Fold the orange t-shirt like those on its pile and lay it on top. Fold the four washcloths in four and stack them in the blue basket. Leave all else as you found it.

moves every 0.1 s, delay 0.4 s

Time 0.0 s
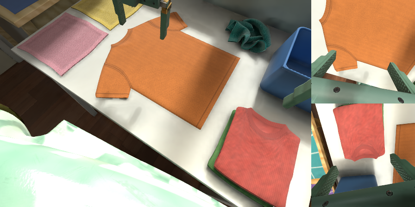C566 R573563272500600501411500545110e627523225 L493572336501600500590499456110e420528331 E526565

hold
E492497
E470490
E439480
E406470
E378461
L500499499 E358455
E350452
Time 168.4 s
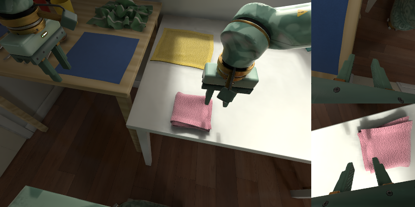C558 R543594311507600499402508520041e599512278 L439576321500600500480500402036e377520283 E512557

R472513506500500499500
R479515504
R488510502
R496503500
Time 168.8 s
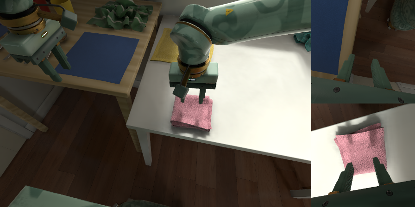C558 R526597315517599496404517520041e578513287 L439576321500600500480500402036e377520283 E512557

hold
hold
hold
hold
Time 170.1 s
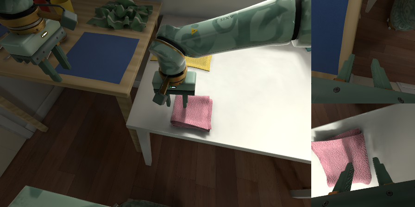C558 R518607316517598496404518520041e567522291 L439576321500600500480500402036e377520283 E512557

hold
R500502499
hold
hold
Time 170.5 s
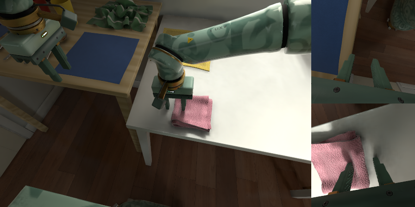C558 R517611317517598496404518520042e566524292 L439576321500600500480500402036e377521283 E512557

hold
R500501499500500501493
R501500499
R502500499500500501490
R503501499
R503501499500500501492
R504501499
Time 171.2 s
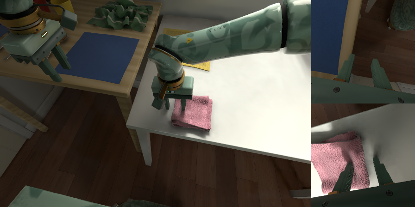C558 R517611316518598497404518520038e566524292 L439576321500600500480500402036e377521283 E512557

R503502499500500500492
R504502499
R504502499500500500492
R505501499500500500492
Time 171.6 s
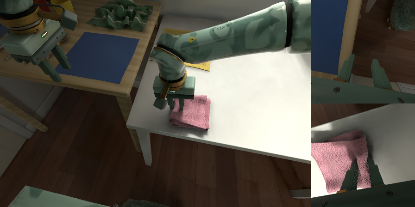C558 R518610316517598497404517520021e568523292 L439576321500600500480500402036e377521283 E512557

R505502498500500500494
R505502498499500500494
R504502498499500500495
R503502499
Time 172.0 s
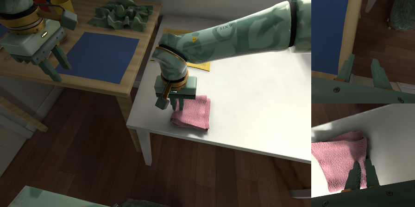C558 R519610316517598497404517520012e569523292 L439576321500600500480500402036e377521283 E512557

hold
hold
hold
hold
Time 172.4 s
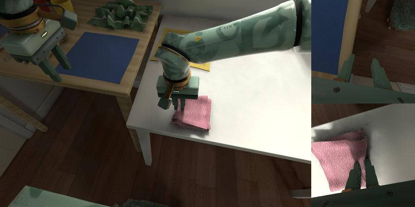C558 R521610316517599497403517520010e570523291 L439576321500600500480500402036e377521283 E512557

R504494498500500500500
R506486497
R507480498500500501500
R507477498
R509475498500500501500
R510473497500501502500
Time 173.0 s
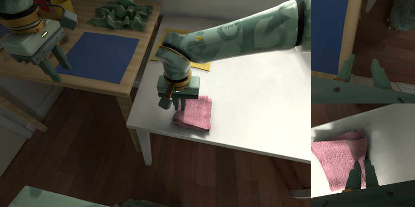C558 R521609316517599497403517520010e571522291 L439576321500600500480500402036e377520283 E512557

R512472498501502503500
R514471499501504503500
R517471499501506504500
R521470499501507506500
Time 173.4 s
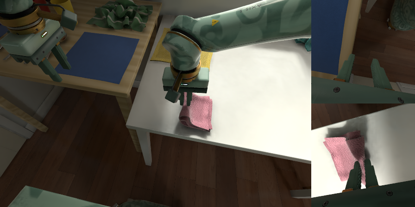C558 R524599315515599497403516520009e576516289 L439576321500600500480500402036e377520283 E512557

R523469499502508507500
R523471500502509506500
R522474501502511505500
R520477502501513504500
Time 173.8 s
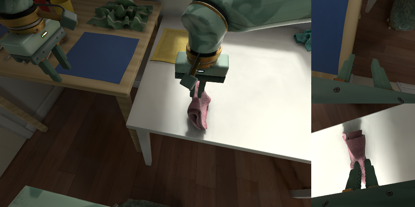C558 R530587314510599498404510525009e585509284 L439576321500600500480500402036e377520283 E512557

R520479505502515503500
R520480508502515502500
R519481511502516502500
R519482513502516502500
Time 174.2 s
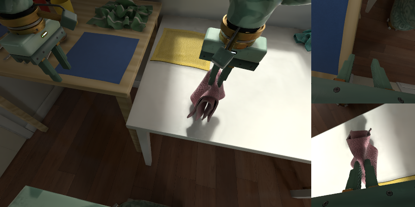C558 R541574315500600501408499540009e600504273 L439576321500600500480500402036e377521283 E512557

R519483514502516502500
R519483516503516502500
R518485517503517502500
R518486518502517502500
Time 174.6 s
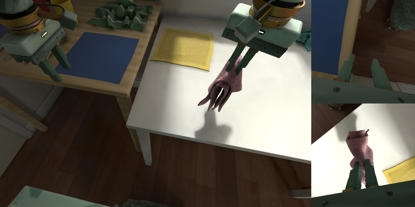C558 R548567318497600503418495557009e604502269 L439576321500600500480500402036e377520283 E512557

R518488517502516502500
R518489517503516502500
R517490515503516501500
R517490515503516501500
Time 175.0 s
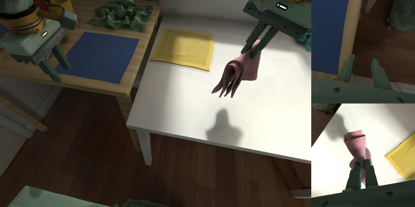C558 R556560324494600508434490574009e607501266 L439576321500600500480500402036e377520283 E512557

R516491515503515500500
R516492514503515500500
R515492514503515500500
R515493514503514500500
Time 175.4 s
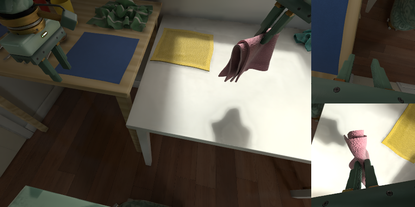C558 R564555332494599512454486588009e608501265 L439576321500600500480500402036e377520283 E512557

R514493514503514500500
R514494514503514500500
R514495513503513500500
R513495513503512500500
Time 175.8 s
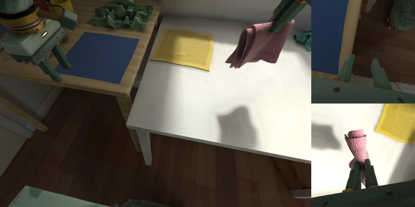C558 R571552338496598517474483595009e607501265 L439576321500600500480500402036e377520283 E512557

R511495512503512500500
R510496511502511500500
R510497511502510500500
R509498510502509500500
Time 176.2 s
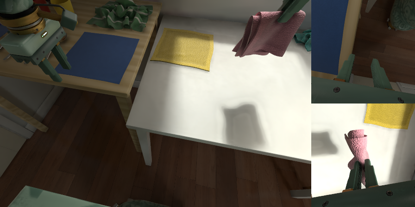C558 R577550344500598521493479598009e606501266 L439576321500600500480500402036e377520283 E512557

R508498509502509500500
R507498508502508500500
R504499504
hold
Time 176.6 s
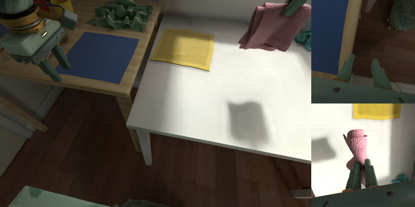C558 R582548349503597524509476597009e604501268 L439576321500600500480500402036e377520283 E512557

hold
hold
R500499500500501500500
hold
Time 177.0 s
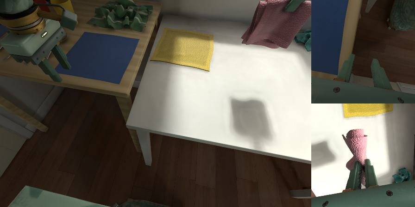C558 R585548353505597525519474595009e602502270 L439576321500600500480500402036e377520283 E512557

hold
R500499499 B500498500
B502493500
B504486500
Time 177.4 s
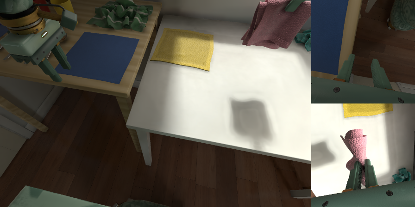C558 R585548353505597525519474595009e602502270 L439576321500600500480500402036e377520283 E512557

B506478500
B507471500
B509465500
B511459500
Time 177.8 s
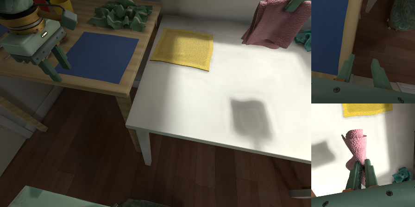C558 R585548353506597525519474595009e604502270 L439576321500600500480500402036e379521283 E512557

B512452500
B513447500
L501499499 B515442500
B516439500
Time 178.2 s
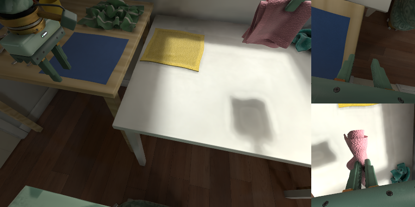C558 R585548353506597525519474595009e602502270 L439576321500600500480500402036e377521283 E512557

B517435499
B518432499
B518430500
B518429500
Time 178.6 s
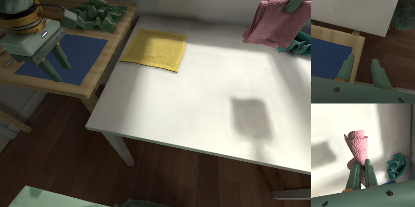C558 R585548353506597525519474595009e602502270 L439576321500600500480500402036e377520283 E512557

B518429500
B518430500
B518431500
B517433500
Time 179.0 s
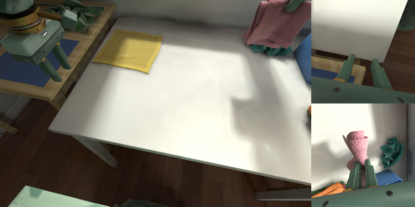C558 R585548353505597525519474595009e602502270 L439576321500600500480500402036e377520283 E512557

B517435500
B516438499
B515442499
B514447500
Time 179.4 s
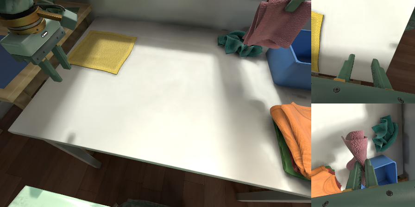C558 R585548353505597525519474595009e606502270 L439576321500600500480500402036e381520283 E512557

B512452500
B511459500
B509465500
B508470500
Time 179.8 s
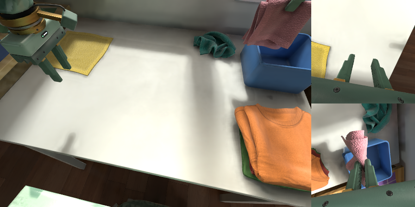C558 R584548353505597525519474595009e602502270 L439576321500600500480500402036e377520283 E512557

B506477500
B504485500
B502493500
hold
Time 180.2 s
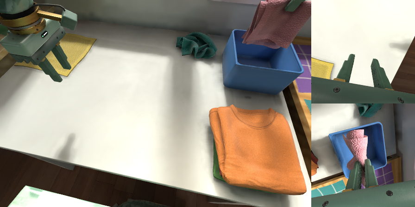C558 R585548353505597525519474595009e602502270 L439576321500600500480500402036e377520283 E512557

hold
hold
hold
hold
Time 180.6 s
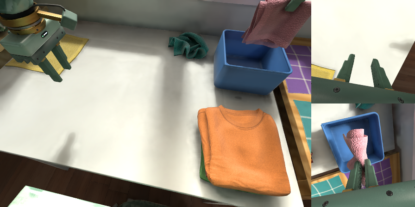C558 R584548353505597525519474595009e602502270 L439576321500600500480500402036e377520283 E512557

hold
hold
hold
hold
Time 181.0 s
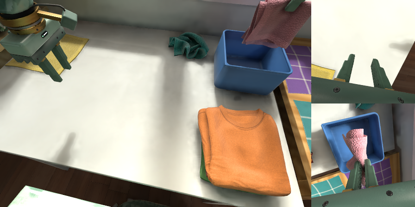C558 R585548353505597525519474595009e602502270 L439576321500600500480500402036e377520283 E512557

hold
hold
hold
hold
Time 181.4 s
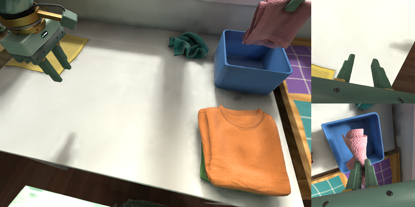C558 R585548353505597525519474595009e602502270 L439576321500600500480500402036e377520283 E512557

hold
hold
hold
hold
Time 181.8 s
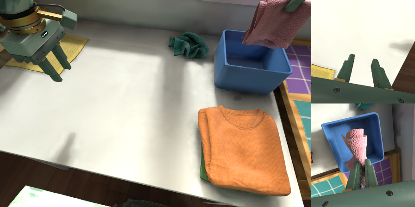C558 R585548353505597525519474595009e602502270 L439576321500600500480500402036e377520283 E512557

hold
hold
hold
R501503505502500500500
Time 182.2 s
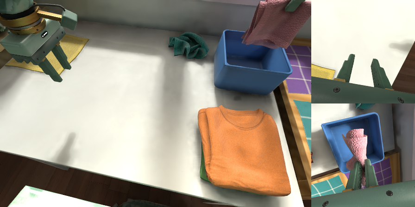C558 R585548353505597525519474595009e602502270 L439576321500600500480500402036e377520283 E512557

R502506511504500499500
R503509515505500499500
R503510516506500499500
R503512516507500499500
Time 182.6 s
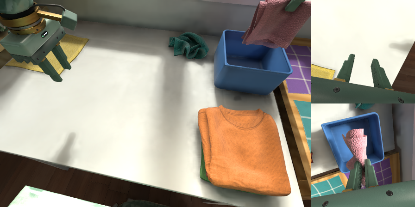C558 R585548353505597525519474595009e602502270 L439576321500600500480500402036e377520283 E512557

R503514516507500499500
R503516516507500499500
R503518515508500499500
R502520512508500499500
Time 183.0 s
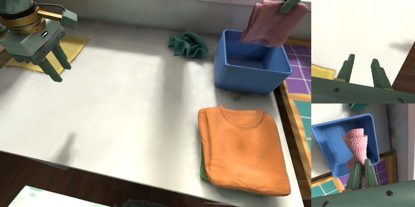C558 R586552359507595531519468593009e602505272 L439576321500600500480500402036e377520283 E512557

R502521510507500499500
R502525509505500499500
R501528508503500499500
R501530506503500499500
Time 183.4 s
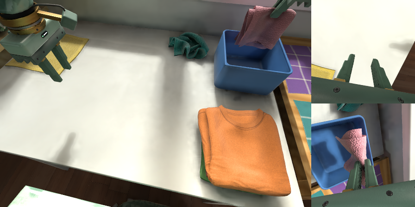C558 R587559366508591540518459589009e603510274 L439576321500600500480500402036e377520283 E512557

R501529504
R500525499499500500500
R499520493496500501500
R497515483493500502500
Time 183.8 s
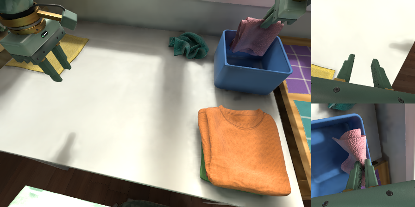C558 R588570370509588547518452586009e604516275 L439576321500600500480500402036e377520283 E512557

R495513473490500502500
R495513472489500502500
R495515475489500502500
R496517479489500503500
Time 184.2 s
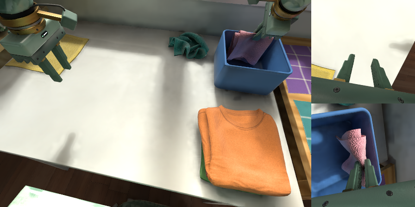C558 R588581370509589545518454587009e604522277 L439576321500600500480500402036e377520283 E512557

R496518481489500503500
R497518484489500502500
R497517486490500502500
R497516488491500502500
